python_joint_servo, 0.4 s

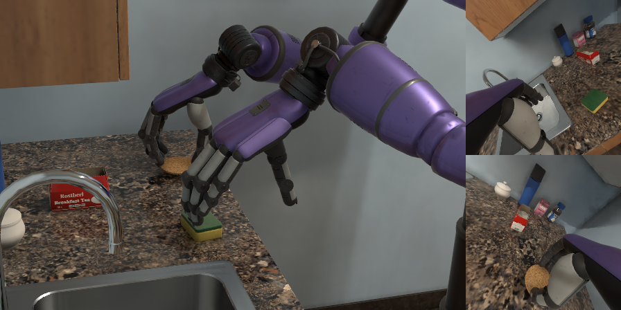R joints 13 21 -21 109 -2 -85 45, 726 -359 44, 1 0 -100, 93 -36 1, 70, tips 27 32 217, 37 126 219, 7 131 219, -22 126 213, -48 157 191. L joints 48 32 -64 116 23 -90 66, 704 152 168, 0 0 -100, -100 0 0, 168, tips 26 19 216, 37 -182 218, 7 -183 219, -22 -184 213, -49 -181 180. Torso joints 733. Camera 1111 1458 867, -26 -88 -40, -96 27 3
right.servo_j([0.228, 0.369, -0.372, 1.897, -0.030, -1.482, 0.787])
right.gripper.move(0.070)
right.move_thumb(0.027, 0.032, 0.217)
right.move_index(0.037, 0.126, 0.219)
right.move_middle(0.007, 0.131, 0.219)
right.move_ring(-0.022, 0.126, 0.213)
right.move_little(-0.048, 0.157, 0.191)
left.servo_j([0.839, 0.566, -1.117, 2.018, 0.403, -1.573, 1.159])
left.gripper.move(0.168)
left.move_thumb(0.026, 0.019, 0.216)
left.move_index(0.037, -0.182, 0.218)
left.move_middle(0.007, -0.183, 0.219)
left.move_ring(-0.022, -0.184, 0.213)
left.move_little(-0.049, -0.181, 0.180)
torso.move(0.733)

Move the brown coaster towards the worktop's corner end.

right.servo_j([0.266, 0.377, -0.284, 1.799, -0.072, -1.508, 0.885])
right.gripper.move(0.055)
right.move_thumb(0.027, 0.037, 0.217)
right.move_index(0.036, 0.125, 0.219)
right.move_middle(0.007, 0.129, 0.218)
right.move_little(-0.048, 0.158, 0.190)
left.move_thumb(0.026, 0.018, 0.216)
